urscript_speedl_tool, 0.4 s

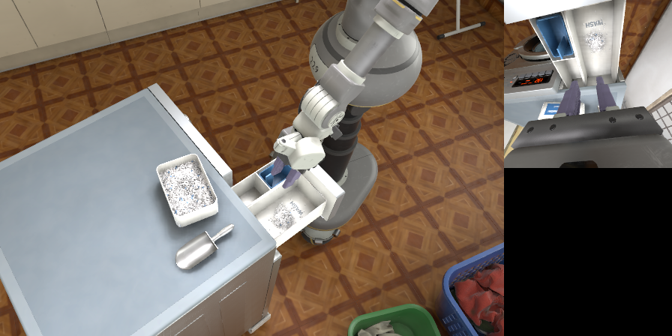R 94 836 491, -28 95 -16, 61 5 -79, 32. Camera 1021, 2 85 52, 100 -2 0

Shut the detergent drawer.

speedl(in_tool([0.255, -0.010, -0.049, -0.07, 0.10, 0.02]), a=5)
rq_move(168)
